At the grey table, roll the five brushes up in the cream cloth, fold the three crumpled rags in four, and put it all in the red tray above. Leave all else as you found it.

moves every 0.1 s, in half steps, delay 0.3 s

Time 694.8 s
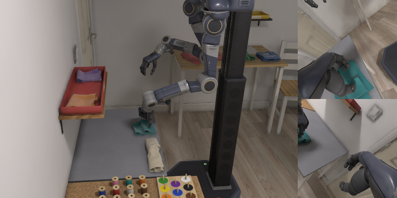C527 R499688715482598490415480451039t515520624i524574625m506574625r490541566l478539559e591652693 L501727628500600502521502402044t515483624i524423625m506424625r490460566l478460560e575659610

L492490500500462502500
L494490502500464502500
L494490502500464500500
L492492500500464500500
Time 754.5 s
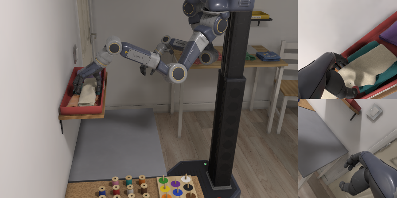C527 R499688715482598490415480451039t515520624i524574625m506574625r490541566l478539559e591652692 L434647563497600500600503509067t515495625i521412625m504412625r487411622l472409609e530632574

hold
hold
hold
hold
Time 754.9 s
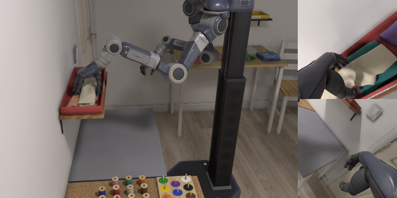C527 R499688715482598490415480451039t515520624i524574625m506574625r490541566l478539559e591652692 L434647563497600500600503509067t515495625i521412625m504412625r487411622l472409609e530632574

hold
hold
hold
hold
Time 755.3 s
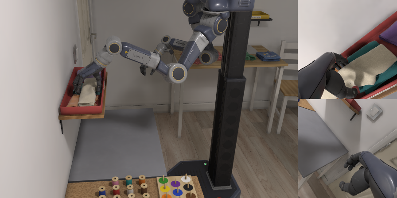C527 R499688715482598490415480451039t515520624i524574625m506574625r490541566l478539559e591652692 L434647563497600500600503509067t515495625i521412625m504412625r487411622l472409609e530632574

hold
hold
hold
hold
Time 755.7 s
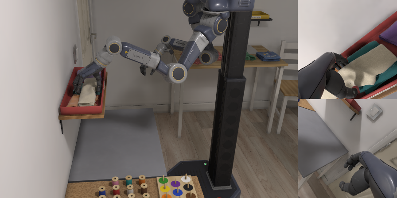C527 R499688715482598490415480451039t515520624i524574625m506574625r490541566l478539559e591652692 L434647563497600500600503509067t515495625i521412625m504412625r487411622l472409609e530632574

hold
hold
hold
hold
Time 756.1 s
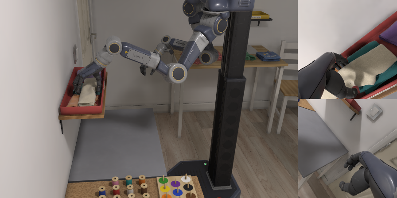C527 R499688715482598490415480451039t515520624i524574625m506574625r490541566l478539559e591652692 L434647563497600500600503509067t515495625i521412625m504412625r487411622l472409609e530632574

hold
hold
hold
hold
